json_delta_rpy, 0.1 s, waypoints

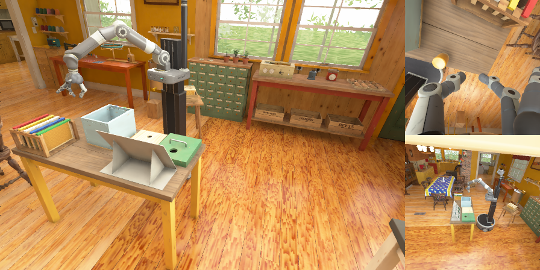R 670 -319 262, 1 -14 -99, 49 -86 13, 28, tips 0 -27 176, 30 125 157, 0 24 178, -30 125 157. Base. Camera 1518 1308 844, -75 -44 -49, -53 85 4

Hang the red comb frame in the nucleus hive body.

{"arm": {"position": {"x": 33.6, "y": -29.4, "z": -16.2}, "rotation": {"roll": 0.7, "pitch": -2.8, "yaw": -14.2}, "grip": 0.19, "thumb": {"thumb_x": 0.0, "thumb_y": 0.1, "thumb_z": 0.1}, "index": {"index_x": 0.0, "index_y": 0.0, "index_z": 0.2}, "middle": {"middle_x": 0.0, "middle_y": 0.3, "middle_z": 0.1}, "ring": {"ring_x": 0.0, "ring_y": -0.5, "ring_z": 1.0}}}
